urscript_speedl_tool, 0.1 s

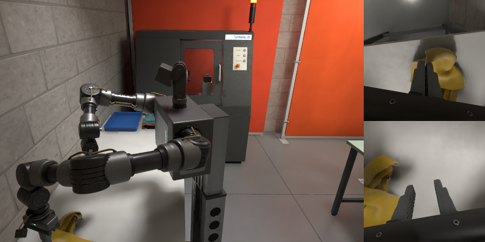R -419 752 986, 0 100 0, 77 0 64, 34. L -472 739 633, 0 100 0, -94 0 34, 2. Base. Camera 934, 0 39 92, 100 -1 0

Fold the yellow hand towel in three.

speedl(in_tool([-0.009, -0.003, 0.000, 0.00, 0.00, 0.00]), a=5) # right
rq_move(177) # right
speedl(in_tool([-0.009, 0.027, 0.002, 0.00, 0.00, 0.05]), a=5) # left
rq_move(254) # left
set_base([-0.001, 0.000, 0.03])
